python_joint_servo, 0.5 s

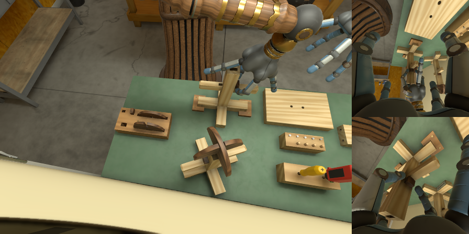R joints -9 83 -102 73 89 -94 92, 587 182 212, -6 -30 -95, 99 -16 -1, 45, tips 0 -32 179, 146 0 158, 0 32 179, -144 0 160. L joints 94 61 -86 109 -84 89 69, 530 442 268, 10 -57 -82, 60 69 -41, 195, tips 0 110 179, 110 0 178, 0 -110 178, -109 0 179. Torso joints 468. Base. Camera 990 -24 802, -41 -7 -91, 1 100 -8
right.servo_j([-0.162, 1.456, -1.788, 1.271, 1.545, -1.637, 1.608])
right.gripper.move(0.045)
right.move_thumb(0.000, -0.032, 0.179)
right.move_index(0.146, 0.000, 0.158)
right.move_middle(0.000, 0.032, 0.179)
right.move_ring(-0.144, 0.000, 0.160)
left.servo_j([1.648, 1.062, -1.495, 1.903, -1.471, 1.558, 1.199])
left.gripper.move(0.195)
left.move_thumb(0.000, 0.110, 0.179)
left.move_index(0.110, 0.000, 0.178)
left.move_middle(0.000, -0.110, 0.178)
left.move_ring(-0.109, 0.000, 0.179)
torso.move(0.468)
base.move(0.000, 0.000, 0.000)

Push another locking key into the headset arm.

right.servo_j([-0.161, 1.561, -1.713, 1.304, 1.621, -1.730, 1.577])
right.move_ring(-0.147, 0.000, 0.157)
left.servo_j([1.645, 1.069, -1.487, 1.908, -1.463, 1.562, 1.208])
left.move_index(0.110, 0.000, 0.179)
left.move_middle(0.000, -0.110, 0.179)
torso.move(0.461)
